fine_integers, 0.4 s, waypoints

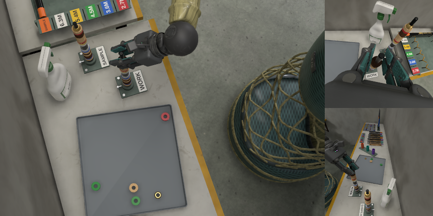R 769 39 275, 71 0 -70, 0 -100 -1, 29. Camera 642 452 1371, -1 -24 -97, -100 -8 2
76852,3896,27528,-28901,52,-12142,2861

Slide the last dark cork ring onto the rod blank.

76782,3854,27514,-28912,34,-12065,4380
